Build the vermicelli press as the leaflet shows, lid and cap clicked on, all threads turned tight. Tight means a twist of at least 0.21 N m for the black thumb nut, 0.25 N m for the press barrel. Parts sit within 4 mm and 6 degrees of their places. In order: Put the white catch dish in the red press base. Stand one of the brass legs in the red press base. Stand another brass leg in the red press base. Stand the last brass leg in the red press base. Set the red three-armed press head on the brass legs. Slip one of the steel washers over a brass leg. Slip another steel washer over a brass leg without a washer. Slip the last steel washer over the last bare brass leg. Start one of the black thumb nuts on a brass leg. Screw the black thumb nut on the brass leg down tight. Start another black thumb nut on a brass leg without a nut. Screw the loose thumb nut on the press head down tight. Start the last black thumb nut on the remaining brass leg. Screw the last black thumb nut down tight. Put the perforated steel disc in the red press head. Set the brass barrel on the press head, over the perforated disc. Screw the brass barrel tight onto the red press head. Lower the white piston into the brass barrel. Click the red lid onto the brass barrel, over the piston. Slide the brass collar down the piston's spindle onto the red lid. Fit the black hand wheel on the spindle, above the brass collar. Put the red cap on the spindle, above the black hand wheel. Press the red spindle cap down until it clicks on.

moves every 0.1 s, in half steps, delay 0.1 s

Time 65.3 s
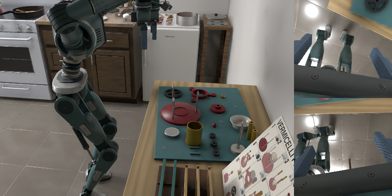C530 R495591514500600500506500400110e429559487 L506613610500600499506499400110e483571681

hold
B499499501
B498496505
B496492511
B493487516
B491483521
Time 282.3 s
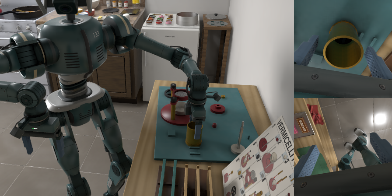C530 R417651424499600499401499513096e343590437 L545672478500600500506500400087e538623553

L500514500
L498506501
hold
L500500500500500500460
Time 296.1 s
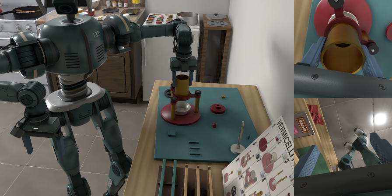C530 R417651424499600499401499513096e343590437 L537646531500600499600500497062e539603606

L499498498499612503500
L499498498499612503500
L497498499499610503500
L497498499501608502500
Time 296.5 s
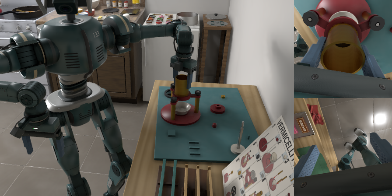C530 R417651424499600499401499513096e343590437 L538646531500600499566499425062e539604606

L497498499501610502500e502492499
L497498499501610502500
L497498499501610502500
L497498499501610502500
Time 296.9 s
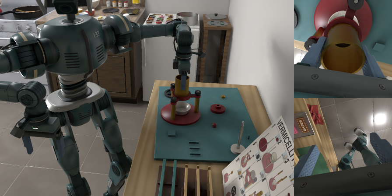C530 R417651424499600499401499513096e343590437 L538646531500600499490499400062e539603606

L498498501501608502500
L498498501501610502500
L498498501501610502500
L498498501501602502510
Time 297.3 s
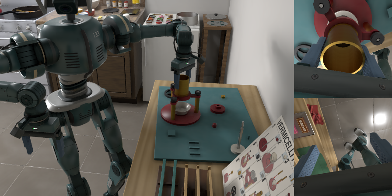C530 R417651424499600499401499513096e343590437 L538647531500600499420500440062e539604606

L498498501501564502508
hold
hold
L500500500500500500500
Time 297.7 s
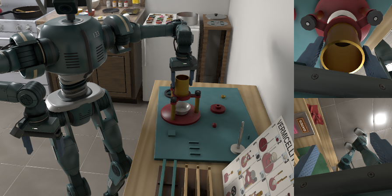C530 R417651424499600499401499513096e343590437 L537646531500600499401500485070e539604606

hold
hold
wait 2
L500500500500454500500
L500500500500408500500
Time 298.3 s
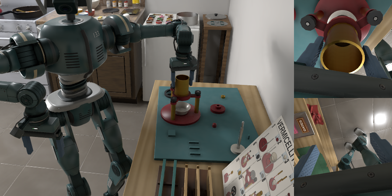C530 R417651424499600499401499513096e343590437 L537646531500600499401500485070e539604606

L500500500500392500500
L500500500500390500500
L500500500500390500500e500496500
L500500500501390502500
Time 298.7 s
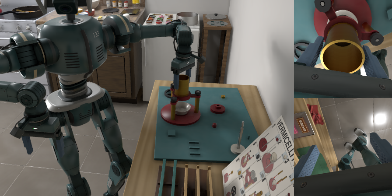C530 R417651424499600499401499513096e343590437 L537646531500600499437499422070e539604606

L500500500501390502500
L500500500502390499500
L500500500502390499500
L500500500500390500500
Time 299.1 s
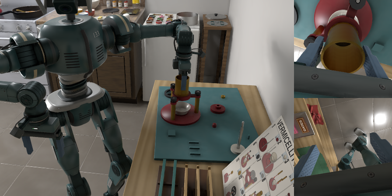C530 R417651424499600499401499513096e343590437 L537646531500600499515499401070e539604606

L500500500500392500500e500492504
L500500500500390500500
L500500500500390500500
L500500500502390499500
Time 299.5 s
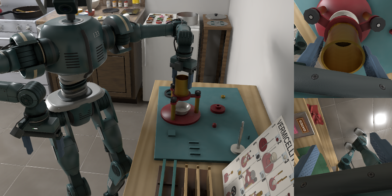C530 R417651424499600499401499513096e343590437 L537646531500600499582500443070e539603606

L500500500502390499500
L500500500500390500500
L500500500500390500500
L500500500500390500500
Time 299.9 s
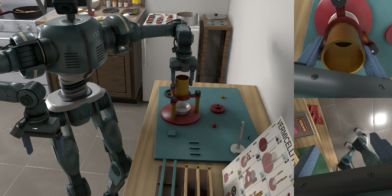C530 R417651424499600499401499513096e343590437 L537646531500600499598501522070e539603606

L500500500500390500500
L500500500502392499500
L500500500502392499500
L500500500500390500500e500496500
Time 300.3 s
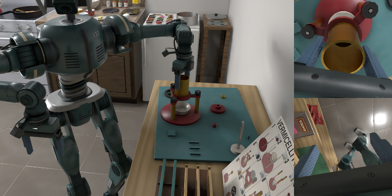C530 R417651424499600499401499513096e343590437 L537646531500600499551501586070e539604606

L500500500500390500500
L500500500500390500500
L500500500500390500500
L500500500500390500500
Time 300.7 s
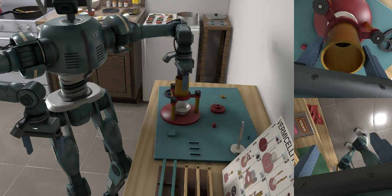C530 R417651424499600499401499513096e343590437 L537646531500600499471501596070e539604606

L500500500503392501500
L500500500503396501482e502496499
L500500500500434500500
L500500500500486500500
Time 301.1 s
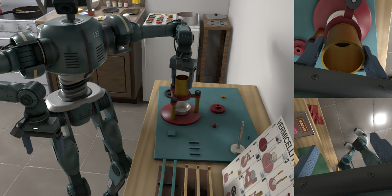C530 R417651424499600499401499513096e343590437 L537646531499600500411500545070e539603605

L500500500500542500500
L498500501500586500500
L500500500500606500500
L500500500500610500500
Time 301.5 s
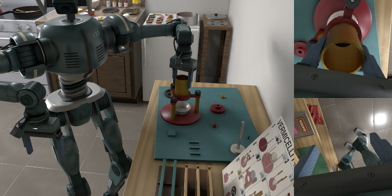C530 R417651424499600499401499513096e343590437 L537646531500600499424501564062e539603606

L500500500500610500500
L500500500498610501500
L500500500498610501500
L500498500500608500500e501494502
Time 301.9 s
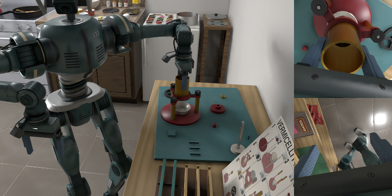C530 R417651424499600499401499513096e343590437 L537646531500600499496501600062e539604606

L500498500500610500500
L500498500500608500500
L500498500498608501500
L499498498498610501500
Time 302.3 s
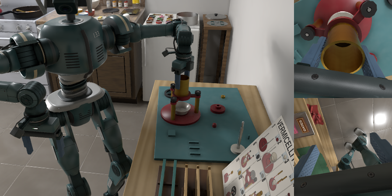C530 R417651424499600499401499513096e343590437 L537646531500600499569500572062e539603606

L499498498498610501500
L499498498498612501500
L499498498499610503500
L499498498499610503500
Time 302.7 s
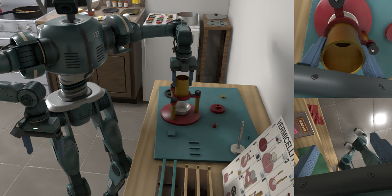C530 R417651424499600499401499513096e343590437 L537646531500600499600500498062e539604606

L499498498499610503500e501494502
L497498499499610503500
L497498499501610502500
L497498499501610502500
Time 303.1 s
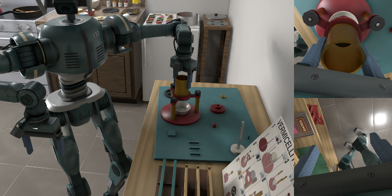C530 R417651424499600499401499513096e343590437 L538646531500600499566499425062e539603606

L497498499501610502500
L497498499501610502500
L497498499501610502500
L497496499501610502500
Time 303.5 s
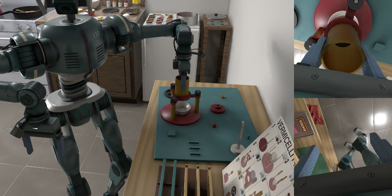C530 R417651424499600499401499513096e343590437 L538647531500600499490499401062e539604606

L498496501501610502500
L498496501501610502500
L498496501501610502500e501494502
L498496501501602502510
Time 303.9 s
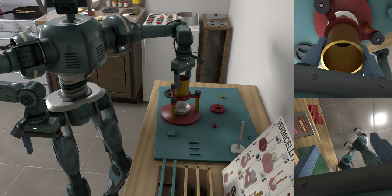C530 R417651424499600499401499513096e343590437 L537647531500600499420499439062e539604606

L498496501501564502508
L498496501501524502500
hold
hold
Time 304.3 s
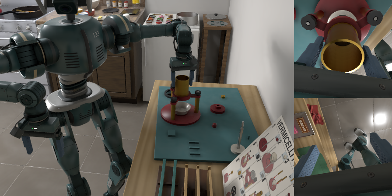C530 R417651424499600499401499513096e343590437 L537646531500600499401500485070e539603606

hold
hold
L500502500500456500500
L500502500500414500500
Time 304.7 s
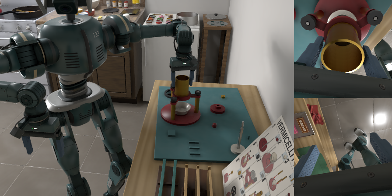C530 R417651424499600499401499513096e343590437 L537646531499600499402499481070e539603606

L500500500500398500500
L500500500502396499500
L500500500502394499500
L500500500500394500500
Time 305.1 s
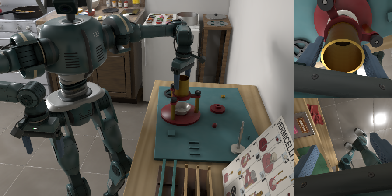C530 R417651424499600499401499513096e343590437 L537646531500600500442499419070e539604606

L500500500500394500500
L500500500500396500500e500494504
L500500500500396500500
L500498500500396500500
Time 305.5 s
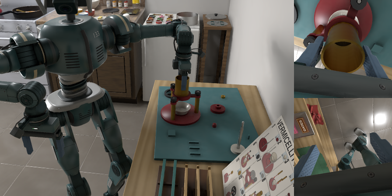C530 R417651424499600499401499513096e343590437 L537646531500600499517499401070e539604606

L500500500502396499500
L500500500502398499500
L500500500500396500500
L500500500500396500500
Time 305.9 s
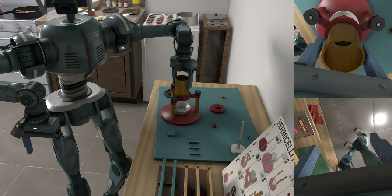C530 R417651424499600499401499513096e343590437 L537646531500600499581500442070e539604605

L500500500500396500500
L500500500500396500500
L500500500500396500500e500494500
L500500500500394500500
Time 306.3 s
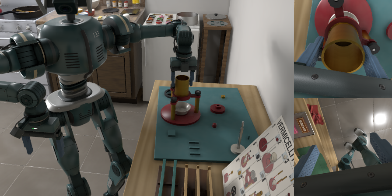C530 R417651424499600499401499513096e343590437 L537646531499600499599501515070e539604606

L500500500502394499500
L500500500502396499500
L500500500500396500500
L500500500500396500500
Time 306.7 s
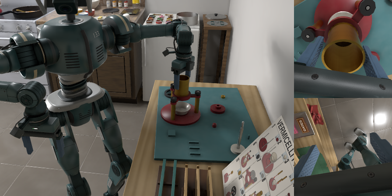C530 R417651424499600499401499513096e343590437 L537646531500600499559501581070e539603606

L500500500500396500500
L500500500500396500500
L500500500502396499500
L500500500503396501500e502496499
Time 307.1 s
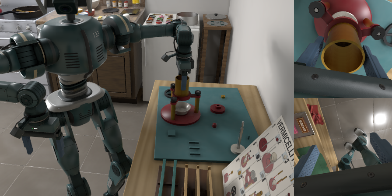C530 R417651424499600499401499513096e343590437 L537646531500600499485501599070e539604606

L500500500500396500500
L500500500500402500494
L500500500500438500500
L500500500500484500494
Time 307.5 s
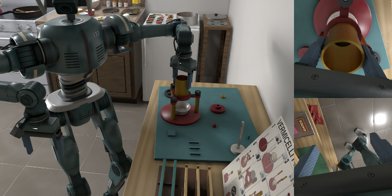C530 R417651424499600499401499513096e343590437 L537646531500600499423500564064e539603606

L500500500500540500500
L500500500500584500494
L500500500500602500500
L500500500500604500494
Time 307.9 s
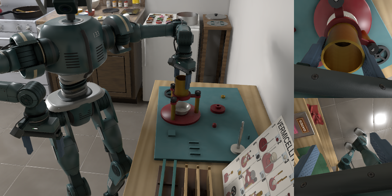C530 R417651424499600499401499513096e343590437 L537646531500600499452501588062e539604606

L500500500500606500500
L500500500500608500500e501494502
L500500500498606501500
L500498500498606501500
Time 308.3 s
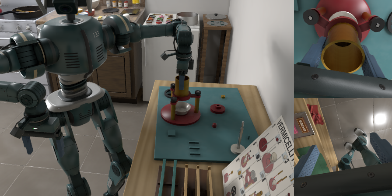C530 R417651424499600499401499513096e343590437 L537646531500600499529501596062e539603606

L500498500500604500500
L500498500500604500500
L499498498498606501500
L499498498498606501500
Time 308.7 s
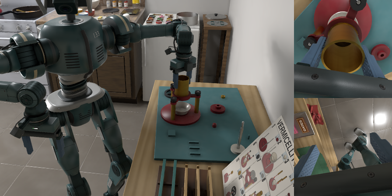C530 R417651424499600499401499513096e343590437 L537646531500600499588500547062e539603606

L499498498498606501500
L499498498498606501500
L499498498498604501500
L499498498499604503500e501492502
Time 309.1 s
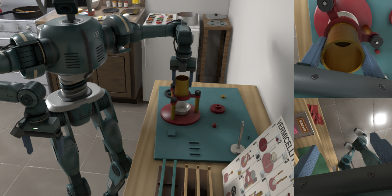C530 R417651424499600499401499513096e343590437 L537646531500600499596500471062e539604606

L499498498499606503500
L497498499499606503500
L497498499501606502500
L497498499501604502500
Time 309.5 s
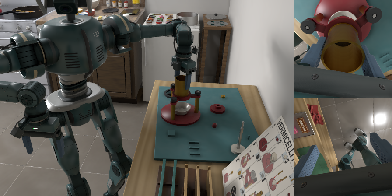C530 R417651424499600499401499513096e343590437 L537646531500600499546499411062e539603606

L497498499501604502500
L497498499500606500500
L497498499500606500500
L500498500500598500500
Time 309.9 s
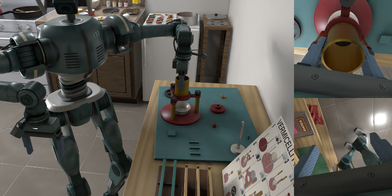C530 R417651424499600499401499513096e343590437 L537646531500600499471499404061e539604606

L500498500501566502500
L500498500500526500500
L500500500500506500504
hold
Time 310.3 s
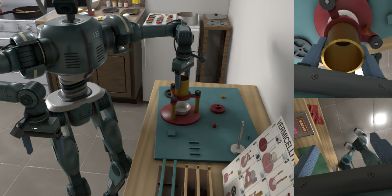C530 R417651424499600499401499513096e343590437 L537646531500600499438499422061e539604606

hold
hold
L500500500500502500510
L500500500500502500509
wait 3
